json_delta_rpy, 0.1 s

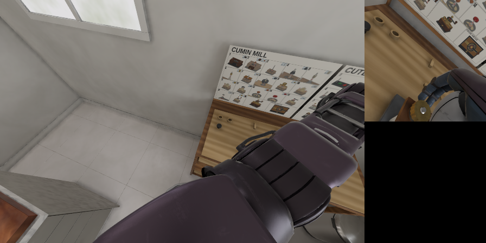R 95 -482 120, 0 0 -100, 56 -83 0, 34, tips 13 15 104, 20 62 106, 5 61 105, -9 36 48, -19 35 44. Base. Head -30 57. Camera 110 -39 765, 47 -27 -84, -50 -87 0

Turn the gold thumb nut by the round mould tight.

{"arm": {"position": {"x": 0.2, "y": -0.2, "z": 0.3}, "rotation": {"roll": 0.0, "pitch": 0.0, "yaw": 11.3}, "grip": 0.44, "thumb": {"thumb_x": -0.1, "thumb_y": 1.2, "thumb_z": -0.1}, "index": {"index_x": 0.0, "index_y": -1.8, "index_z": 0.1}}}
